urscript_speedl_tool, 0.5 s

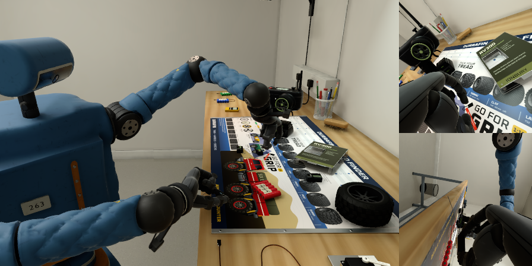R 37 384 558, 84 44 32, -26 -19 95, 10, tips 12 29 123, 25 66 125, 6 45 63, -14 42 57. L 225 384 826, -1 100 -1, -56 -1 -83, 7, tips 17 -30 108, 25 -64 109, 6 -43 74, -13 -41 67. Camera 1333, -1 37 93, 100 3 0

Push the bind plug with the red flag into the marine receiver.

speedl(in_tool([0.000, 0.000, 0.000, 0.00, 0.00, 0.00]), a=5) # right
rq_move(255) # right
set_thumb([0.000, 0.000, 0.000]) # right
set_index([0.000, 0.000, 0.000]) # right
set_middle([0.000, 0.000, 0.000]) # right
set_ring([0.000, 0.000, 0.000]) # right
speedl(in_tool([-0.014, -0.050, 0.050, 0.00, 0.01, -0.13]), a=5) # left
rq_move(241) # left
set_thumb([0.000, -0.001, -0.001]) # left
set_index([0.001, 0.000, 0.000]) # left
set_middle([0.000, 0.000, 0.000]) # left
set_ring([0.000, 0.002, 0.000]) # left
